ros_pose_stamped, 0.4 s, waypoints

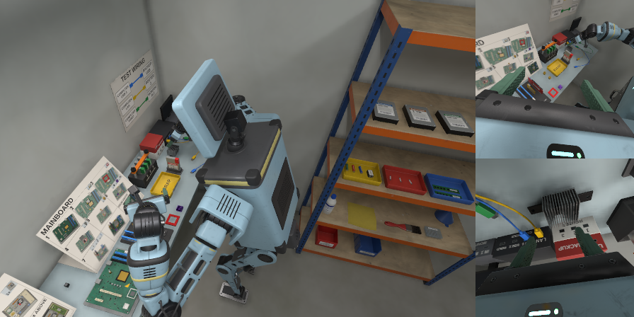R 599 -292 80, 53 7 -85, -12 99 1, 77. L 310 292 406, 56 -66 -50, -76 -65 2, 110. Base. Camera -142 709 1174, 21 -67 -72, -94 -35 5
right_pose: {position: {x: 0.5992, y: -0.2916, z: 0.0802}, orientation: {x: -0.055, y: 0.959, z: 0.020, w: 0.276}}
right_gripper: {position: 0.0770}
left_pose: {position: {x: 0.3095, y: 0.2915, z: 0.4064}, orientation: {x: 0.788, y: -0.357, z: 0.452, w: 0.217}}
left_gripper: {position: 0.1100}
base: {forward: 0.0000, left: 0.0000, turn_left: 0.000}

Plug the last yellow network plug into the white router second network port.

right_pose: {position: {x: 0.5865, y: -0.2704, z: 0.0516}, orientation: {x: -0.057, y: 0.959, z: 0.019, w: 0.276}}
left_pose: {position: {x: 0.3096, y: 0.2917, z: 0.4067}, orientation: {x: 0.788, y: -0.357, z: 0.452, w: 0.217}}
base: {forward: 0.0003, left: -0.0004, turn_left: 0.000}
